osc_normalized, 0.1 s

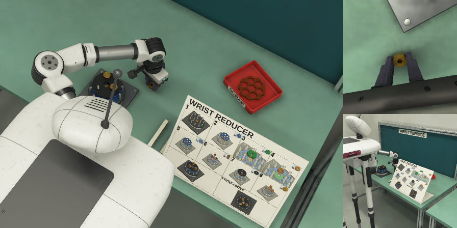R 664 108 15, 0 -1 -100, 27 96 -1, 24. Base. Camera -302 -385 1791, 44 18 -88, 50 -86 7

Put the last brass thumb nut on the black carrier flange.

[0.000, 0.000, 0.043, 0.000, 0.000, 0.041, 1.00, 0.000, 0.000, 0.000]
